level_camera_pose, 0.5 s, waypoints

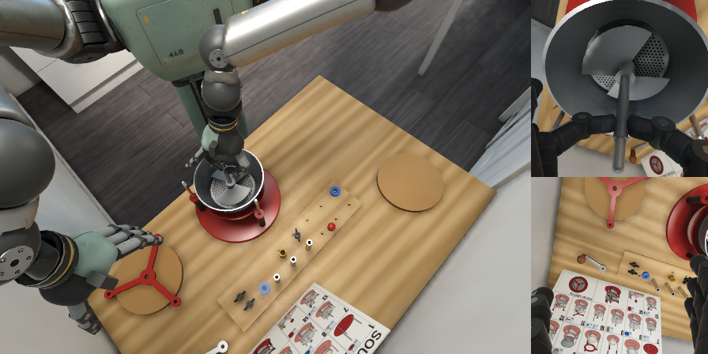R -265 489 65, 1 100 1, 38 -1 92, 126, tips 0 -75 145, 23 74 147, 0 74 147, -23 74 147. L -148 666 338, -15 96 -24, 93 5 -37, 6, tips 0 15 129, 23 -79 145, 0 -9 131, -23 -87 141. Base. Camera 873, -6 90 43, 100 7 0
R434622266501600501538499592126t500500500i500500500m500500500r500500500 L463667334485596476593505463006t500500500i500500500m500500500r500500500 B500500500

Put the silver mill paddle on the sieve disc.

L463670334485596476593505463000t500492496m500514492r500498499
